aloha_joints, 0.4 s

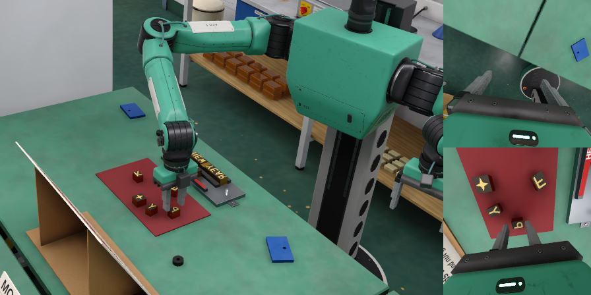R joints 95 30 -111 88 -84 72 159, 641 -150 46, 0 0 -100, -98 22 0, 36. L joints 113 78 -100 116 -80 99 -141, 467 424 233, 0 0 -100, 0 -100 0, 110. Torso joints 587. Base. Camera 1672 721 1055, -70 -50 -52, -62 78 9
[1.972, 1.359, -1.752, 2.032, -1.401, 1.721, -2.463, 1.00, 1.660, 0.521, -1.939, 1.530, -1.474, 1.248, 2.769, 0.33, 0.587, 0.000, 0.000, 0.000]

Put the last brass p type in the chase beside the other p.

[1.972, 1.359, -1.752, 2.031, -1.401, 1.721, -2.463, 1.00, 1.647, 0.522, -1.944, 1.528, -1.485, 1.236, 2.766, 0.33, 0.587, 0.000, 0.000, 0.000]
